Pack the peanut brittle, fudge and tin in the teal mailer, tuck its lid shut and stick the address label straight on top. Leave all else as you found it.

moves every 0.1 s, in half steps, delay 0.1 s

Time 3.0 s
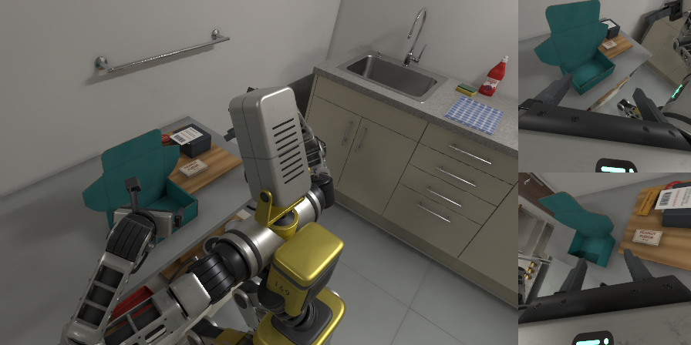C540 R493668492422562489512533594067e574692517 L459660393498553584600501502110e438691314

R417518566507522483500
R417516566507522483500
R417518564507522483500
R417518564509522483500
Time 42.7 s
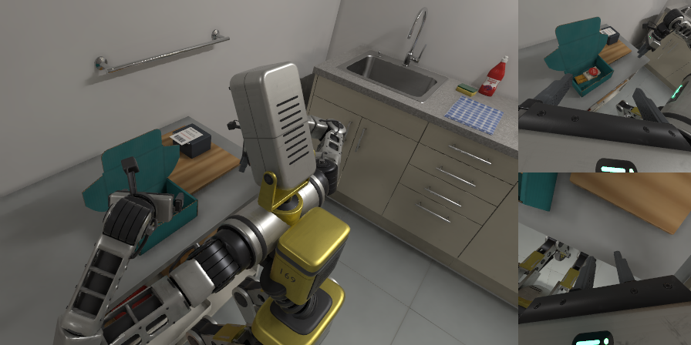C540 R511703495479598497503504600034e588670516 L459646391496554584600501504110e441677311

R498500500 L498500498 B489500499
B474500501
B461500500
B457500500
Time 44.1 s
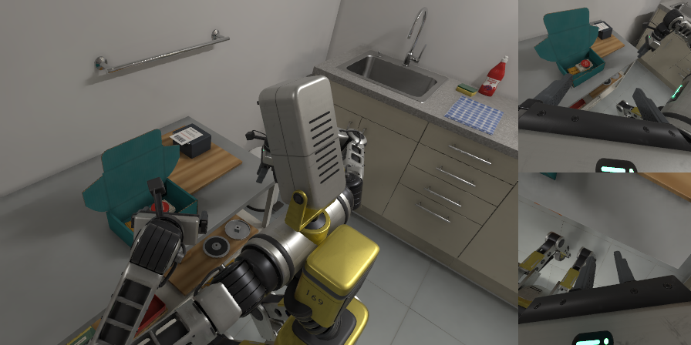C540 R526703482479598497503504600034e604670502 L474646379497553584600501503110e455677299

Le488504514
R498500502 L498500502500500500460
R479496507499494504500 L478504509500496500460
R455494514497484506500 L455510516498494500460
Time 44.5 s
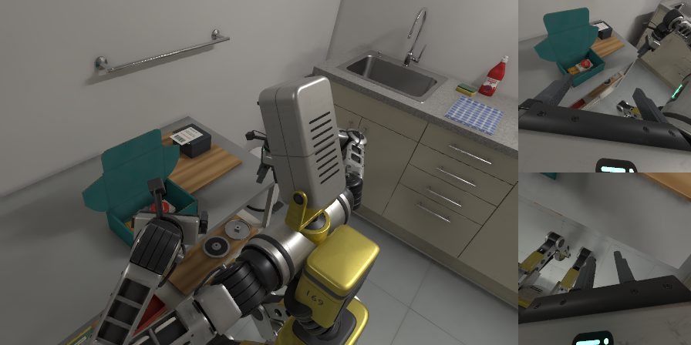C540 R526703482479598497503504600034e604670502 L474646379497553584600501503110e453678301

R430490524497476510500 L426518523496492499460
R409488529496470514500 L405524526496490501464
R400486532496468514500 L396530519496490501500
R398484533494466513500 L393534510496494501500
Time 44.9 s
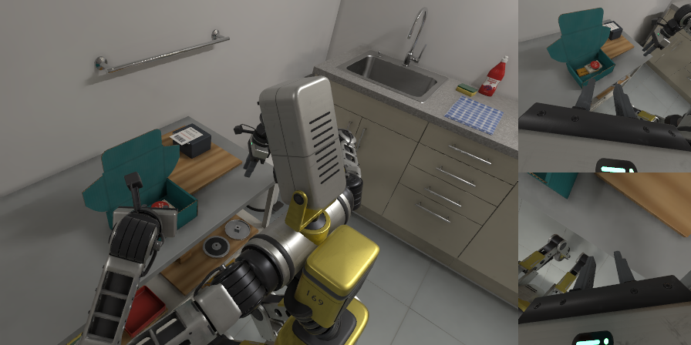C540 R512701487474596491486506599034e593672504 L459650383492555583600501509034e453681302

R398484533494466515500 L394538506496498501500
R398484531496466516500 L398542507493504503500
R401484528496466516500 L406546518489512504500e493490505
R406484522496466516500 L412550531485520504500e476478523
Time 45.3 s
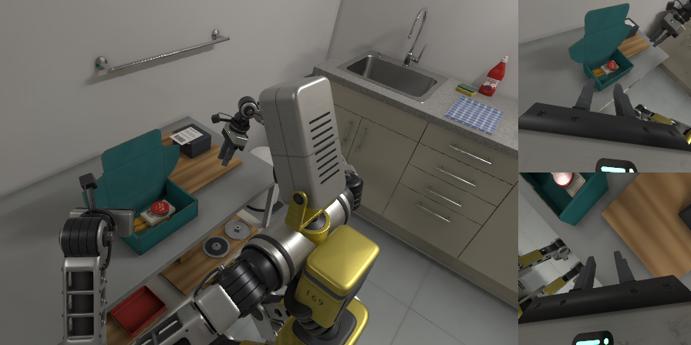C540 R490698494468592479460507592034e574673504 L436658386491559580600503509034e454685303

R412484517496468516500 L425548541481524505500e460488551
R418484510496468516500 L440546548481528507500e456492566
R423484503496468516500 L450544551481530507500e456492576
R428482497496468516500 L452542551479530505500
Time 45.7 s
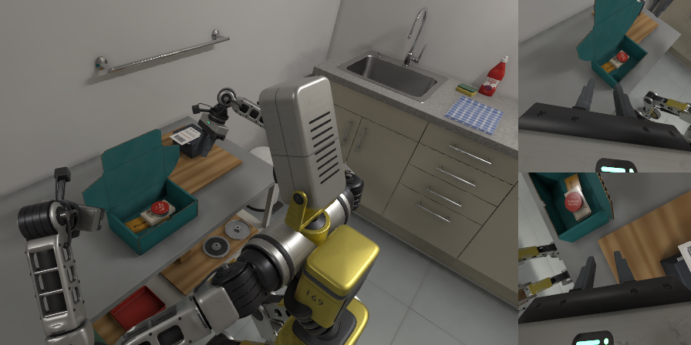C540 R470694498465588466438505578034e555671500 L420669395503569572599506491034e446682313

R442486493498472512500 L456542552477532505500
R459490492499480510500 L456540552479532507500e470472580
R479494495499490506500 L454540552479530507500e475456573
R492496499 L452540551479530505500e480450578
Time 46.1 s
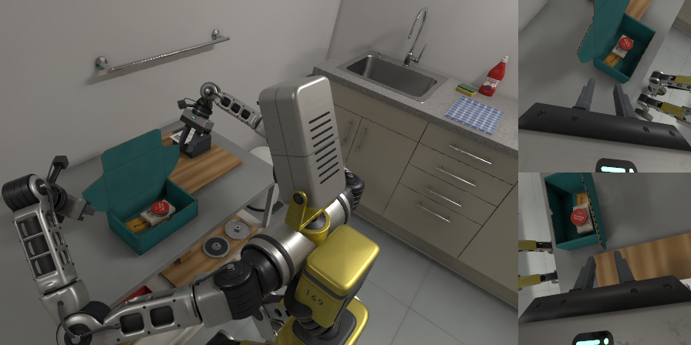C540 R457691497465583457423501564034e539665491 L410679406516580558594506466034e439679332

L452540551479530505500e486450591
R500500502500500500500 L452540549481530507500
L460532540483526506500
L471522530487518504500
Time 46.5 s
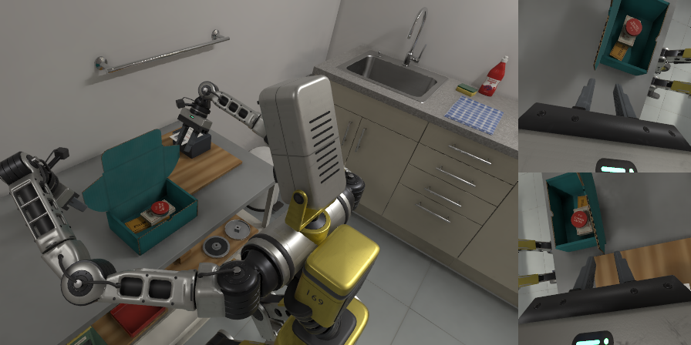C540 R456691497465583456422500563034e538664490 L400688417524588540583502445034e436668352

L483510518493510505500
hold
hold
L500500500
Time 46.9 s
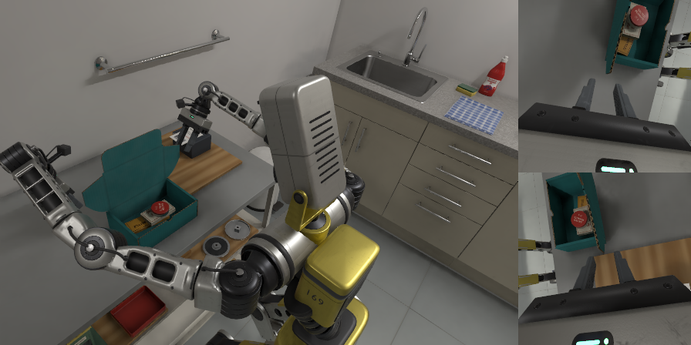C540 R456691497465583456422500562034e538664490 L396691421525591532578500437034e438663364

hold
hold
hold
R493508491 L509508509
R489516482 L515516518
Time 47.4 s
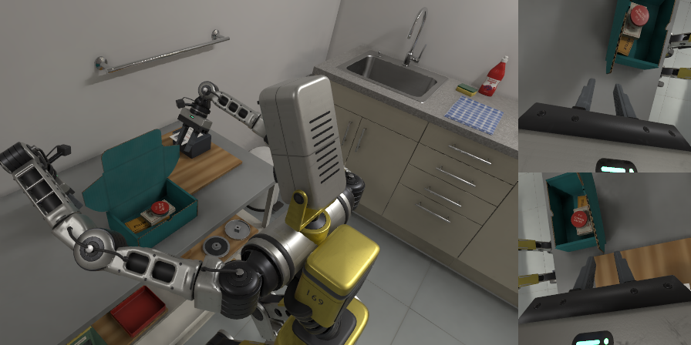C540 R456691497465583456422500563034e538664490 L396691421525591532578500438034e438663363

R485522478 L519520523
R483520477 L519520523
R483520477 L519520523
R487518482 L515518520
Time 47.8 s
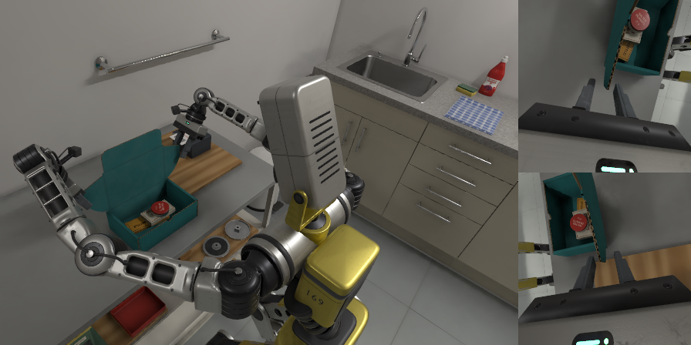C540 R453695492465583456422500562034e537666489 L400696426525591532578500438034e437667363

R493510491 L508510511
L504502503
hold
R500500500 L500500500
R500500500500500500466 L500500500500500500466
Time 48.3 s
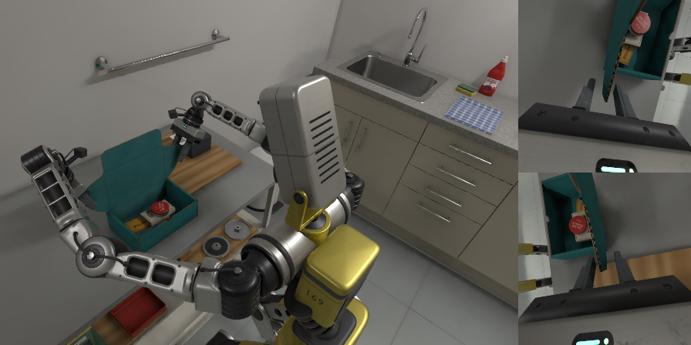C540 R451697490465583456422500562034e536668488 L402697428525591532578500438034e438669363

hold
L500500500
hold
hold
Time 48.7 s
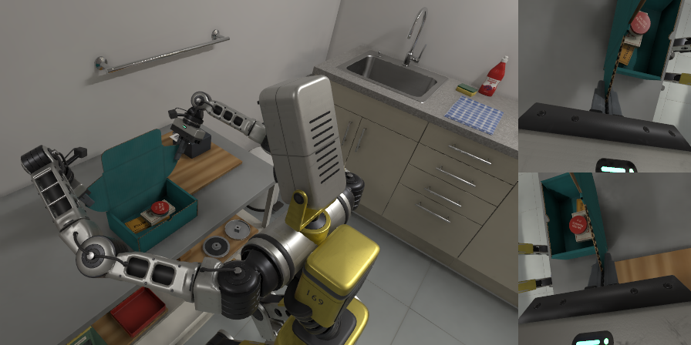C540 R451697490465583456422500562002e536668488 L402697428525591532578500438002e438669363

hold
L500500500500500500500
R500500500500502500500 L500500500500498500500
R502500498500510502500 L502500498500492500500
R507500495502518502500 L507500495502482502500
R509500491502528502500 L513502492502472502500
